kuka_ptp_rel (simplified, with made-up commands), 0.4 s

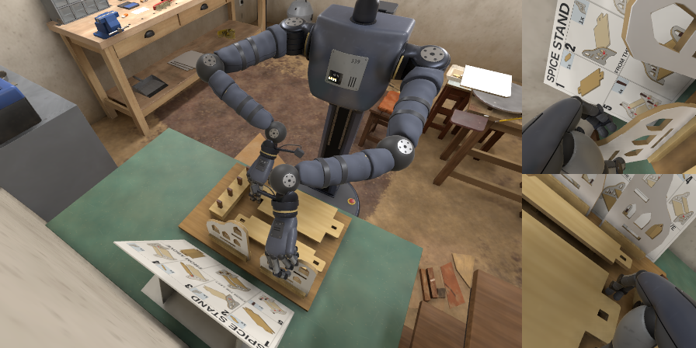R joints 85 34 -116 115 33 -70 104, 496 -102 869, 0 1 -100, 100 -3 0, 78, tips 15 0 125, 24 93 126, 6 93 125, -10 40 66, -21 39 60. L joints 75 5 -71 53 22 -83 34, 732 116 988, 2 50 -87, -100 3 0, 36, tips 15 -22 125, 24 -72 125, 6 -72 125, -10 -40 66, -22 -39 60. Torso joints 724. Base. Camera 980 189 1653, -54 -33 -77, -51 86 -1

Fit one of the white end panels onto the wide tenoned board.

R: GRIP(70.4)
R: SET_thumb({thumb_x -0.2, thumb_y 3.0, thumb_z 0.0})
R: SET_index({index_x -0.1, index_y -3.0, index_z 0.0})
R: SET_middle({middle_x -0.1, middle_y -5.2, middle_z 0.0})
L: PTP_REL {A1 -0.08, A2 0.01, A3 -0.01, A4 -0.05, A5 -0.05, A6 0.10, A7 0.02}
L: GRIP(24.2)
L: SET_thumb({thumb_x -0.1, thumb_y -6.2, thumb_z 0.0})
L: SET_index({index_x -0.1, index_y 5.0, index_z 0.4})
L: SET_middle({middle_x 0.0, middle_y 5.2, middle_z 0.0})
